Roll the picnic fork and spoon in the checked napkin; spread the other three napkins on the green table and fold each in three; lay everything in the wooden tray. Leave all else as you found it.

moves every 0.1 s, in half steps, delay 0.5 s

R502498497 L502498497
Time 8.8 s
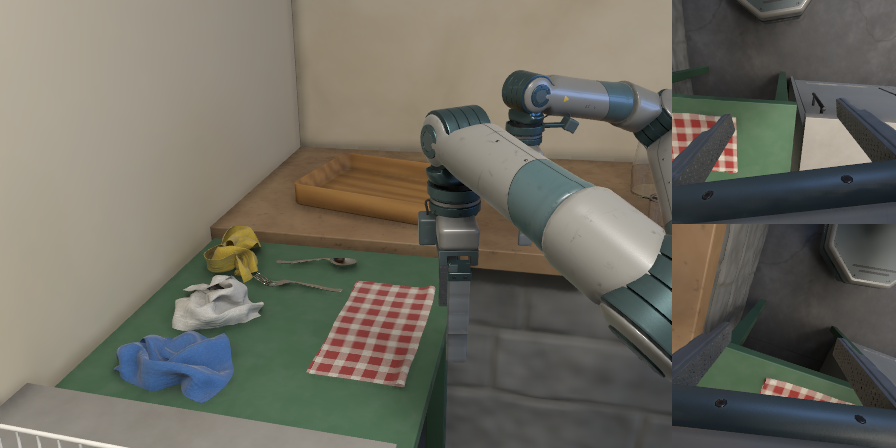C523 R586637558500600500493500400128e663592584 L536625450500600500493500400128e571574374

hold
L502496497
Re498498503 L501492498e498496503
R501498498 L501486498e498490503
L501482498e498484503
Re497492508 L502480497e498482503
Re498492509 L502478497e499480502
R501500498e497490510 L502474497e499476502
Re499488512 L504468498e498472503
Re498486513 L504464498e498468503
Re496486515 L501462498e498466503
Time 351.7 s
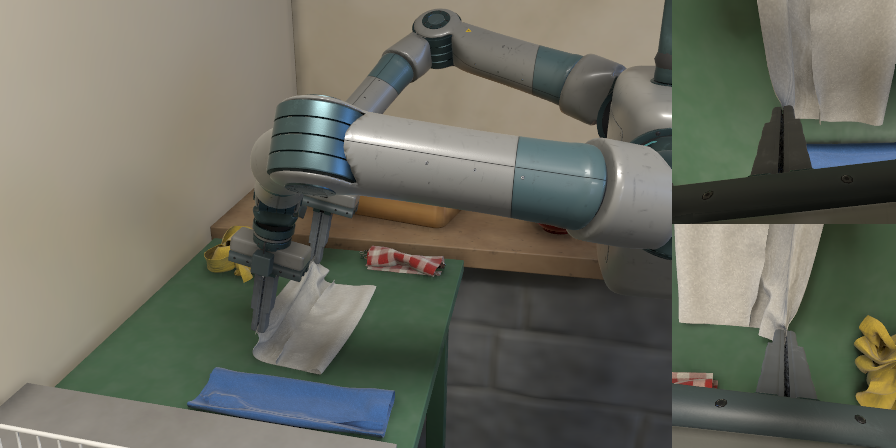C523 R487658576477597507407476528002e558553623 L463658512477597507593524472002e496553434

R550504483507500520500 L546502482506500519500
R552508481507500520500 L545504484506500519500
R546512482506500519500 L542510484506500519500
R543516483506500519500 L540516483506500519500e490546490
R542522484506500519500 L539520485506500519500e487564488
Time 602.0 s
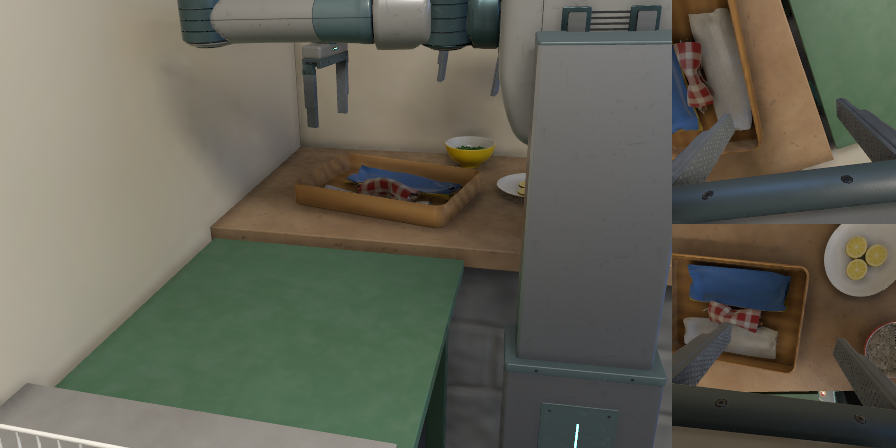C523 R579590667491598519584518449128e665512624 L495600641500600500451500413128e444532573

hold
hold
hold
hold
hold
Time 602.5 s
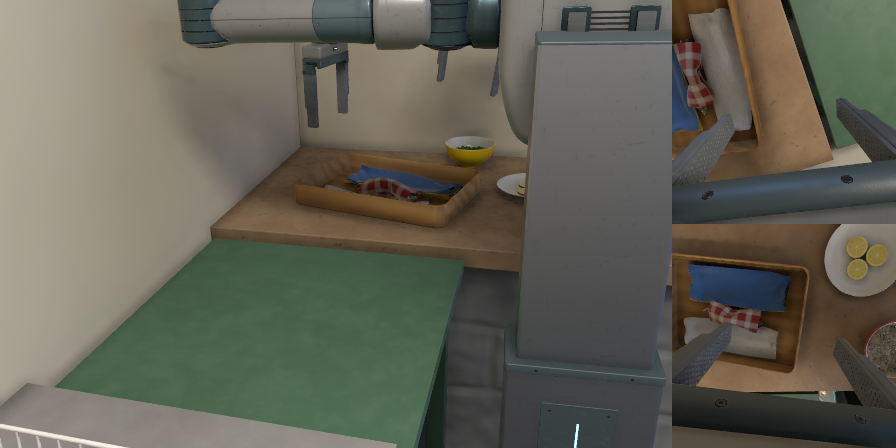C523 R579590667491598519584518449128e665512624 L495600641500600500451500413128e444532573

hold
hold
hold
hold
hold
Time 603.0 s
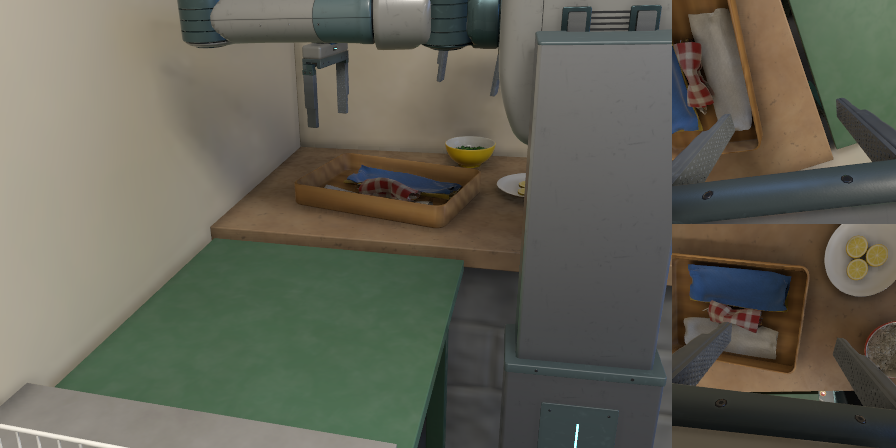C523 R579590667491598519584518449128e665512624 L495600641500600500451500413128e444532573

done
